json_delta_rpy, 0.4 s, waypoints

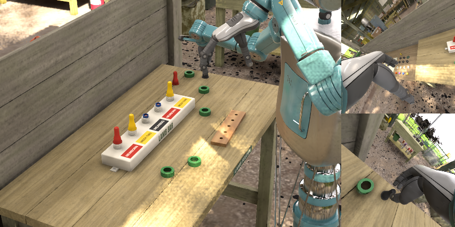R 194 -771 73, 0 0 -100, -67 -74 0, 23, tips 15 27 124, 24 65 126, 7 65 125. L 458 250 530, 0 0 -100, -100 0 0, 96, tips 15 12 123, 21 -106 124, 4 -106 125. Base. Camera 885 1430 1087, -20 -85 -48, -97 24 -2

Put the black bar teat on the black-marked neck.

{"right": {"position": {"x": -0.3, "y": 0.1, "z": -23.8}, "grip": 0.14, "thumb": {"thumb_x": -0.1, "thumb_y": 4.2, "thumb_z": 0.2}, "index": {"index_x": 0.0, "index_y": -5.1, "index_z": 0.0}, "middle": {"middle_x": -0.5, "middle_y": -4.5, "middle_z": -0.1}}}
